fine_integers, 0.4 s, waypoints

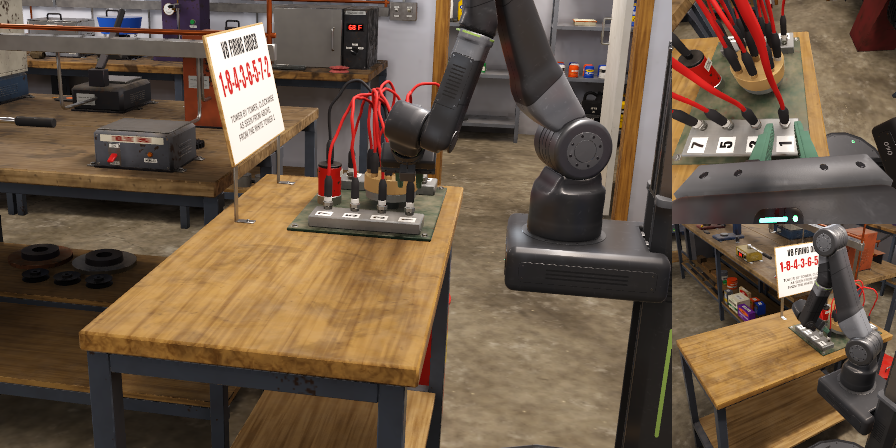R 385 -78 122, 4 -72 -69, -100 -6 1, 28. Base. Camera 190 1677 576, 19 -94 -30, -98 -20 2
38474,-7832,12190,18048,-17005,7584,2838,0,0,0

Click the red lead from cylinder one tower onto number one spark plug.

38262,-2226,19471,18032,-17010,7560,5276,15,-2,-1
